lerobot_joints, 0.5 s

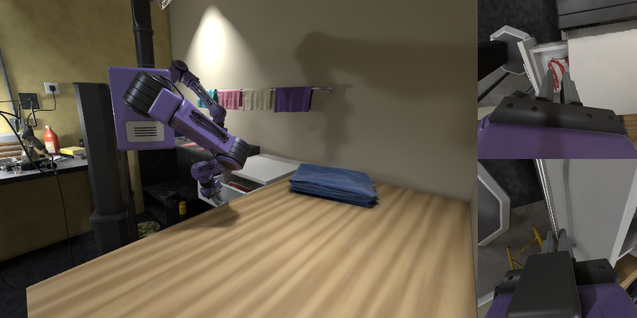R joints 56 5 61 94 -137 -77 23, 328 82 739, 40 21 -89, 79 42 45, 12. L joints 153 52 1 130 -64 -53 -22, 381 307 960, 0 0 -100, 99 16 0, 18. Torso joints 829. Base. Camera 134 -901 1230, 28 92 -26, 96 -29 1
{"right_j1.pos": 56.4, "right_j2.pos": 4.6, "right_j3.pos": 61.4, "right_j4.pos": 94.5, "right_j5.pos": -137.4, "right_j6.pos": -77.1, "right_j7.pos": 22.9, "right_grip.pos": 13, "left_j1.pos": 153.3, "left_j2.pos": 52.1, "left_j3.pos": 0.7, "left_j4.pos": 129.6, "left_j5.pos": -64.1, "left_j6.pos": -53.0, "left_j7.pos": -22.4, "left_grip.pos": 19, "t1.pos": 829.3, "forward.pos": 0.0, "left.pos": 0.0, "turn_left.pos": 0.0}

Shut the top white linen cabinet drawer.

{"right_j1.pos": 57.9, "right_j2.pos": -0.8, "right_j3.pos": 62.9, "right_j4.pos": 82.5, "right_j5.pos": -139.7, "right_j6.pos": -68.3, "right_j7.pos": 17.6, "right_grip.pos": 0, "left_j1.pos": 153.6, "left_j2.pos": 52.3, "left_j3.pos": 0.5, "left_j4.pos": 129.5, "left_j5.pos": -63.8, "left_j6.pos": -53.2, "left_j7.pos": -22.8, "left_grip.pos": 19, "t1.pos": 828.3, "forward.pos": 0.0, "left.pos": 0.0, "turn_left.pos": 0.0}
